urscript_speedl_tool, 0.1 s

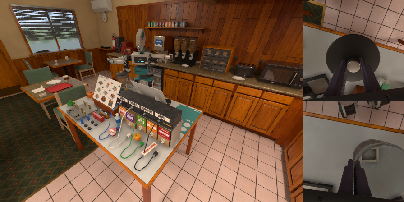R -379 748 1908, 0 100 0, 81 0 -59, 4. L -29 623 1791, -5 98 -20, 97 0 -22, 31. Base. Camera 900, 0 52 86, 100 -1 0

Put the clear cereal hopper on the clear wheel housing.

speedl(in_tool([-0.002, 0.000, -0.139, 0.00, 0.00, 0.00]), a=5) # right
rq_move(254) # right
speedl(in_tool([0.000, 0.000, 0.000, 0.00, 0.00, 0.00]), a=5) # left
rq_move(214) # left
set_base([0.000, 0.000, 0.00])
